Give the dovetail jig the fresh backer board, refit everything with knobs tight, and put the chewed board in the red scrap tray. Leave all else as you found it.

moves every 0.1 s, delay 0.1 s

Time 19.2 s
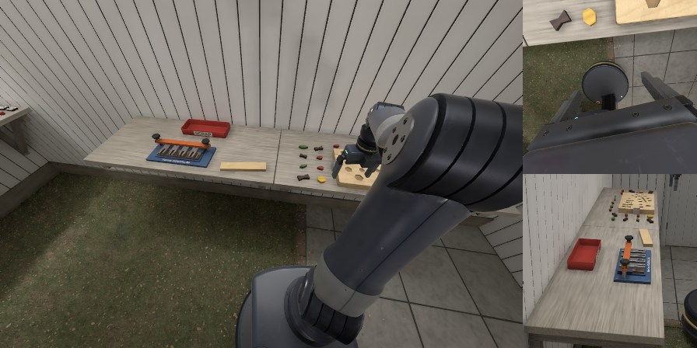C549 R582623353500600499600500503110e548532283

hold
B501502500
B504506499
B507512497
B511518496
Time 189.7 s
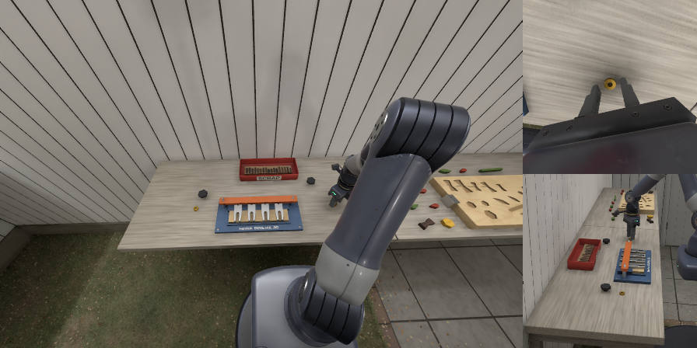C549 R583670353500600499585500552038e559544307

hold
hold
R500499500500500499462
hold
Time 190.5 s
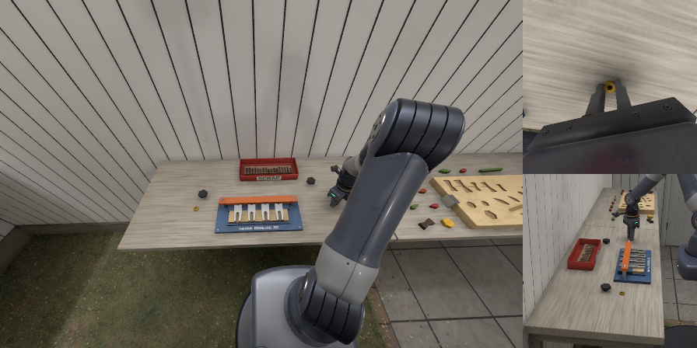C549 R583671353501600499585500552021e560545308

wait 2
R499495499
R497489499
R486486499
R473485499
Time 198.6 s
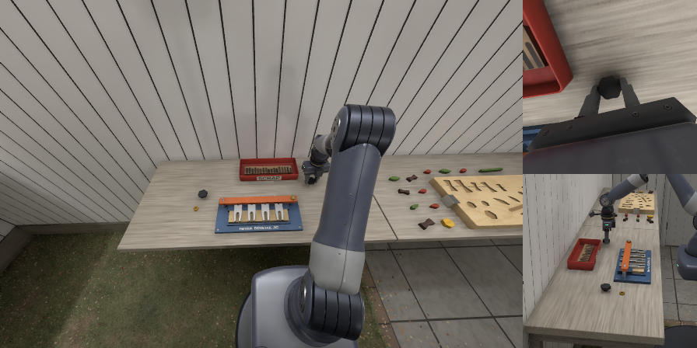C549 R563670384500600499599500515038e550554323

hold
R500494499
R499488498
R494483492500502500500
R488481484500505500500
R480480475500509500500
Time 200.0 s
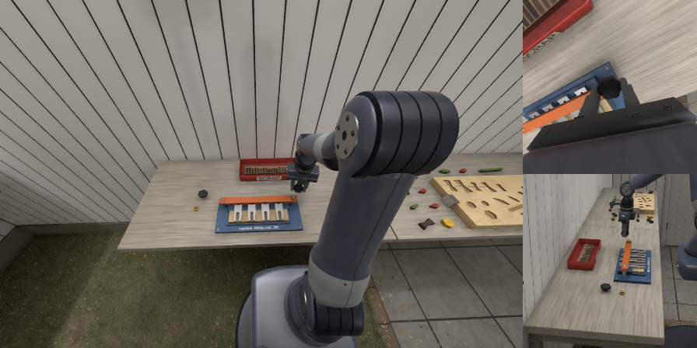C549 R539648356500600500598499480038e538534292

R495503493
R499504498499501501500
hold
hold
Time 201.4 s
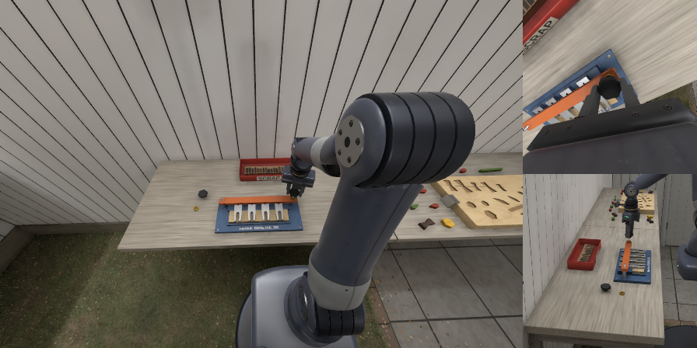C549 R535649352500600499597500475038e537533290

R500508499501504500500
R500505500501525500500
R500503500500546500500
R500504500500557500500
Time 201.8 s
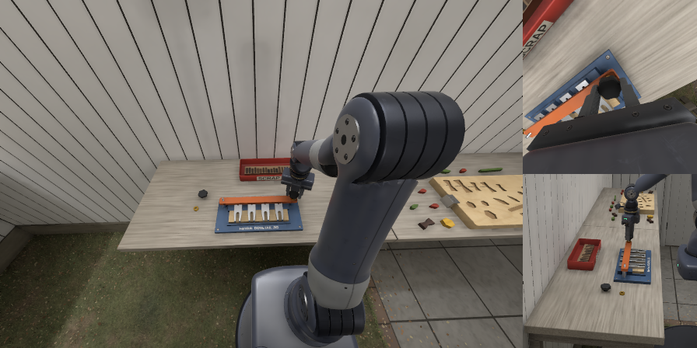C549 R535651352500600499592500461038e537534291

R500504500500560500500
R500504500500559500500
R500504499500558500500
R500504499501559500500
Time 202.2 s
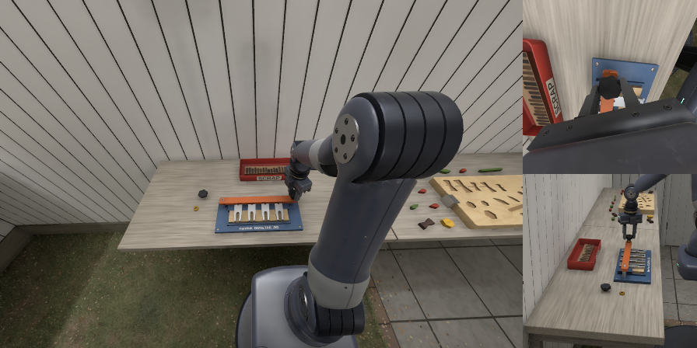C549 R535651352500600499531499405038e537534292

R500504499500559500500
R500504499500559500500
R500504499501559500500
R500504499500560500500
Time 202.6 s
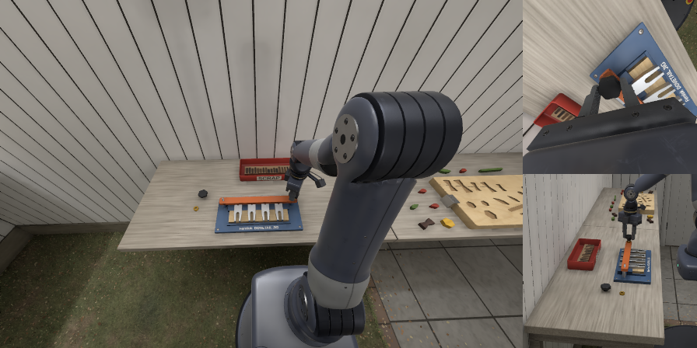C549 R535651352500600499447499415038e536534292

R500503499500555500500
R500501498500535500500
R500498498500513500500
hold
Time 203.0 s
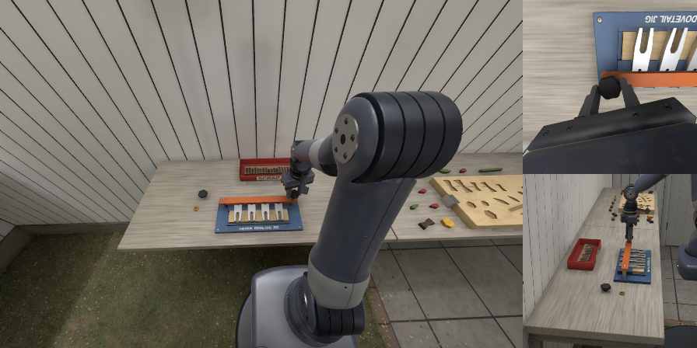C549 R535651352500600499404500472038e537534292

hold
R500499498500499500510
R500501498500494500500
R500501498500474500500
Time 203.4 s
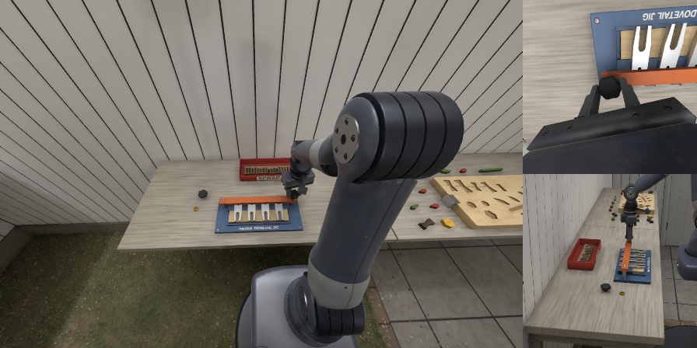C549 R535651352500600499403500474038e537534291

R500500499500453500500
R500500500500444500500
R500500500500441500500
R501500500500440500500
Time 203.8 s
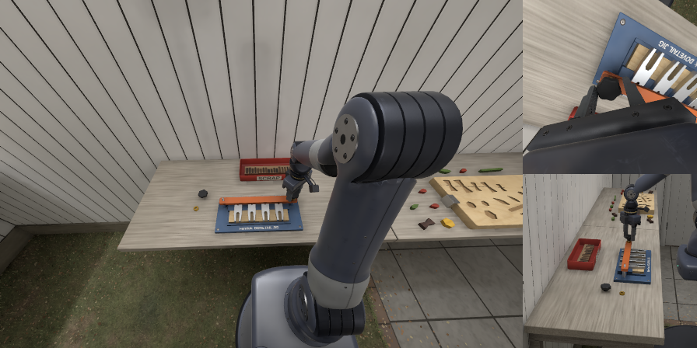C549 R535652352500600499434499425048e537534292

R501499499500441500500
R501499499500441500500
R500500500500441500500
R500500500500440500500
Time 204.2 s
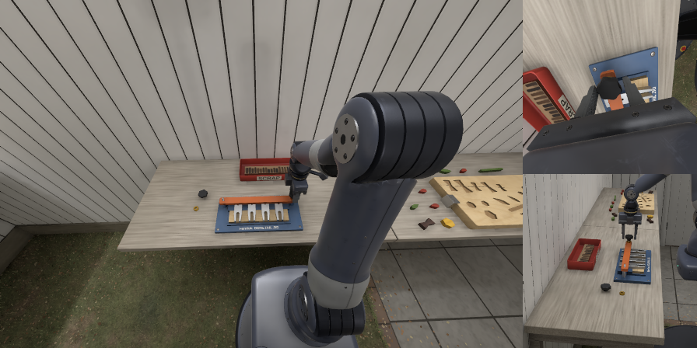C549 R535652352501600499517499401048e537534291

R500500500500441500500
R501499499500440500500
R501499499500442500500
R501500499500440500500
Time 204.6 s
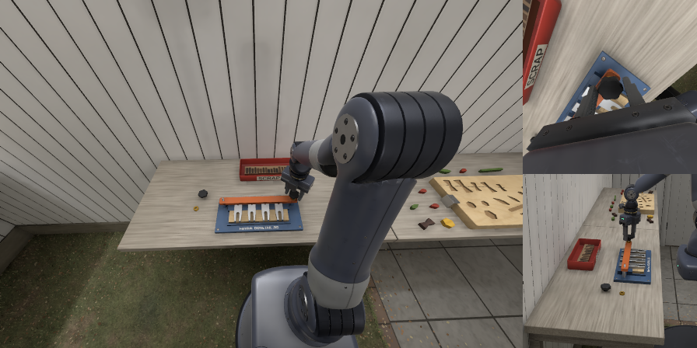C549 R535652352500600500587499451048e537534291

R500500500500440500500
R500500500499441500500
R500499500500441499500
R501500500500441500500
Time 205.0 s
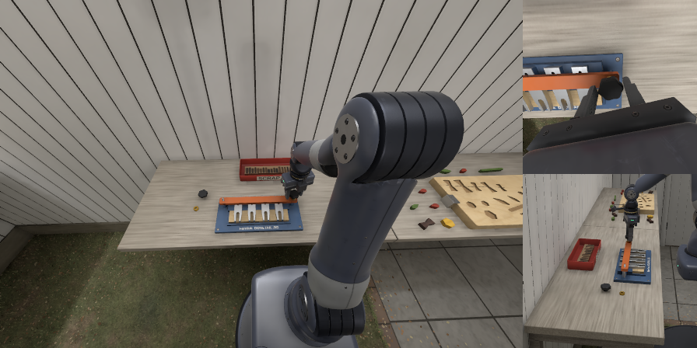C549 R535652352500600499593500538048e537534292

R501500499500440500500
R501500499500440500500
R500499499500441500500
R500499500500440500500
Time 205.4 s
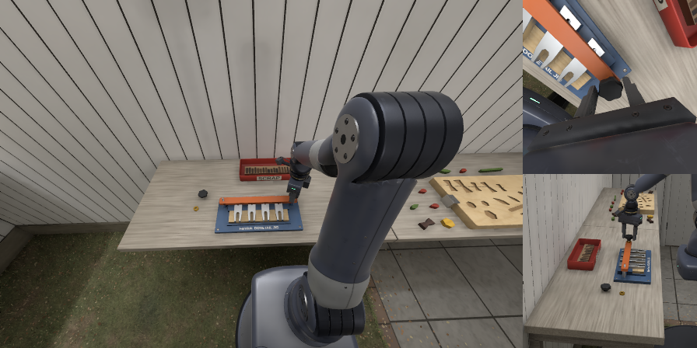C549 R535652352500600500529500596048e537534291

R500500500500440500500
R500500500500440499500
R501500500500441500500
R501499499500441500500
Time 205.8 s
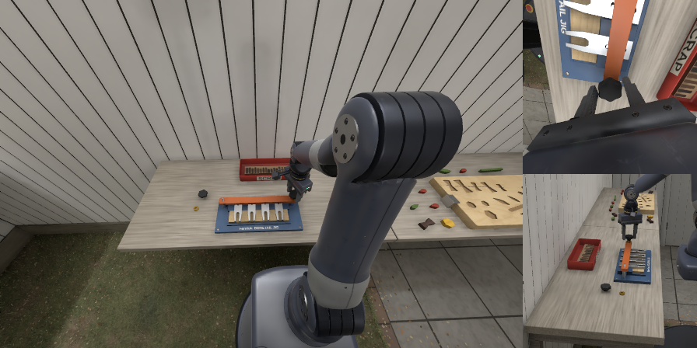C549 R535652352501600499443501582048e536534292

R501499499500444500460
R500500499500464500460
R500500500500490500460
R500500500500522500490
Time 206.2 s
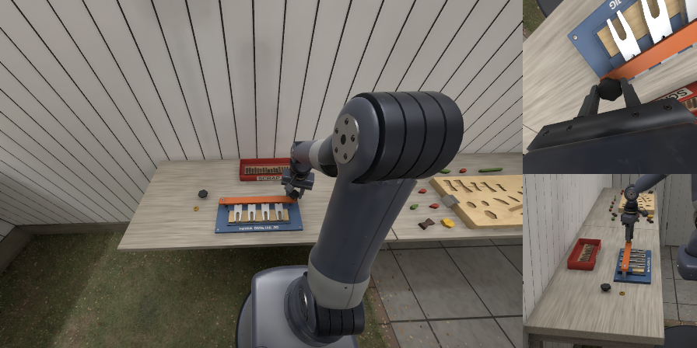C549 R535652352500600499403501522039e537534292

R500500500501547500490
R500500500501558500490
R500500500500560500500
R500500500500560500500
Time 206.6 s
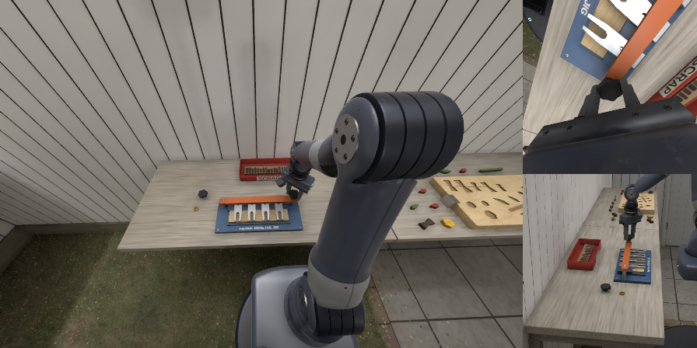C549 R535652352501600499429501570039e537534291

R501500500501561500500
R501500499501560500500
R501500499501560500500
R501500499501560500500
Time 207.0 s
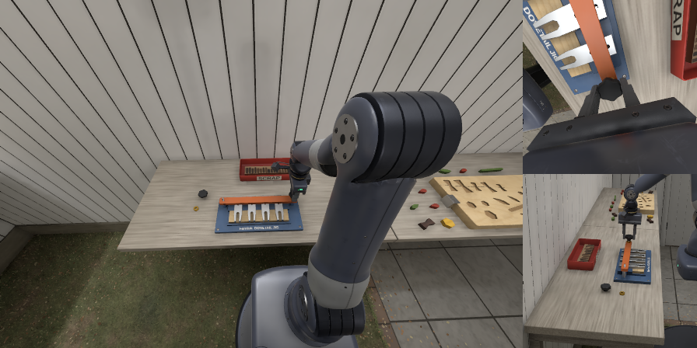C549 R535652352500600499511501599039e537534292

R501500499501559500500
R501500498501560500500
R500500498501559500500
R500500498501559500500
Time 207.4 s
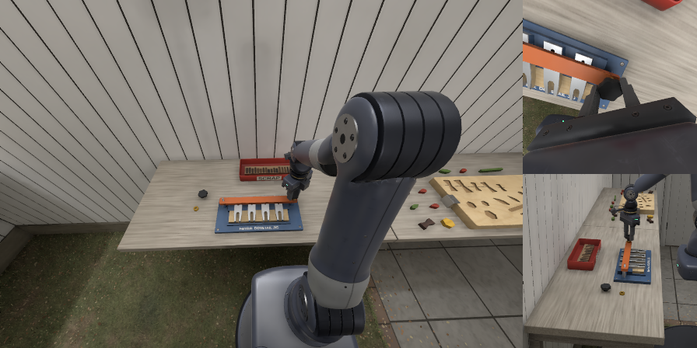C549 R535652352500600499585500553039e537534292

R500500498500560500500
R500500497500561500500
R499500497500559500500
R499500498500559500500
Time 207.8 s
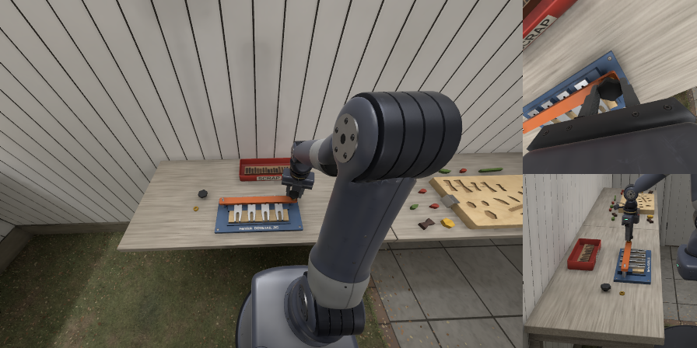C549 R535652352500600499594500467039e537534292

R499500498500560500500
R499500498500561500500
R498500498500560500500
R498500498500560500500
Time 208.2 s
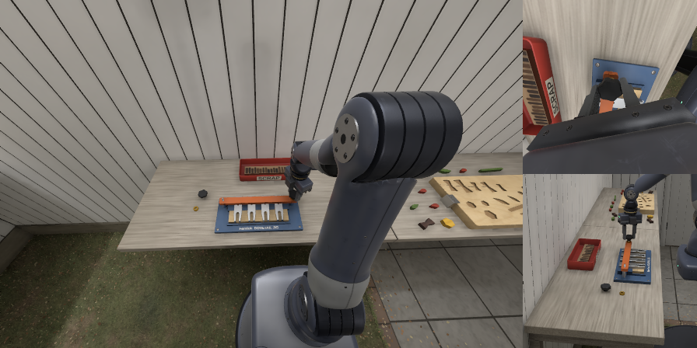C549 R535652352500600500534500406039e537534292

R498500499500559500500
R498500499500559500500
R498500499500560500500
R498500500500560500500
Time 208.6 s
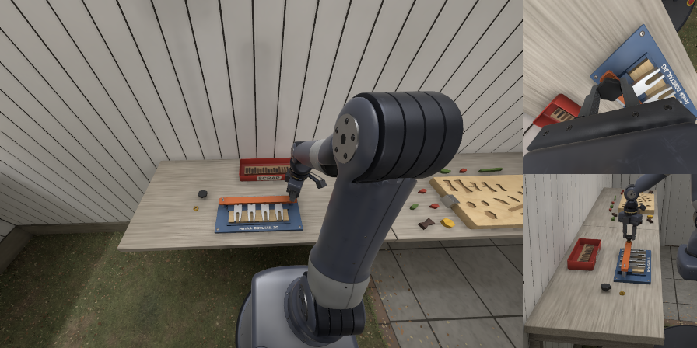C549 R535652352500600499448500415039e536534292

R498500500500556500500
R499500500500536500500
hold
hold
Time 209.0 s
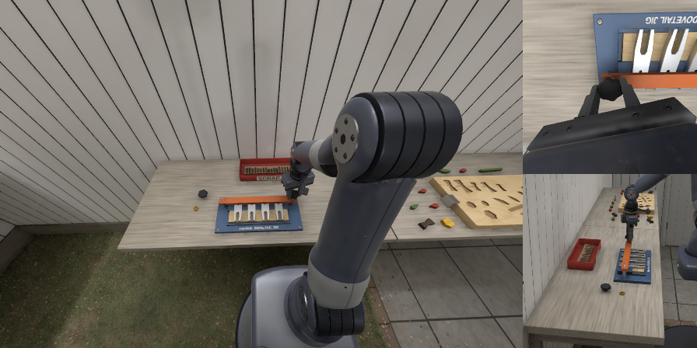C549 R535652352500600499404500473039e536534292

hold
R499500500500499500510
R499500500500494500500
R499500500500473500500
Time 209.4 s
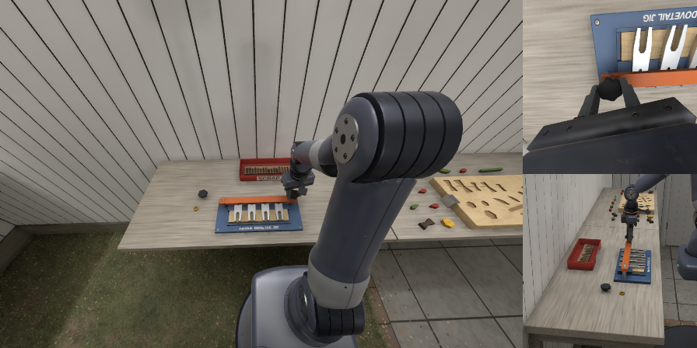C549 R535652352500600499403500475043e537534292

R500500500500452500500
R501500500500443500500
R501499500500441500500
R501499499500440500500
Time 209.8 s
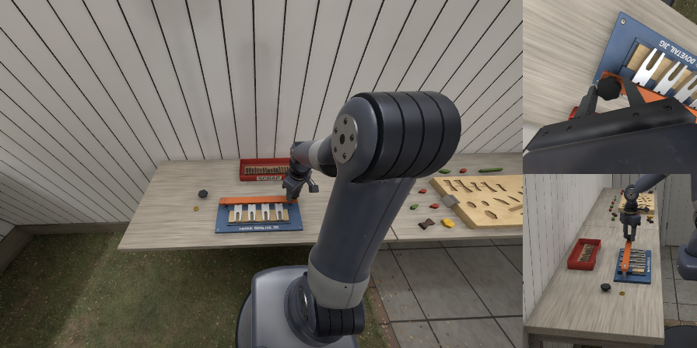C549 R535652352501600499434500425049e537534292

R500500499500440500500
R500500499500440500500
R500500500500441500500
R501499500499440500500
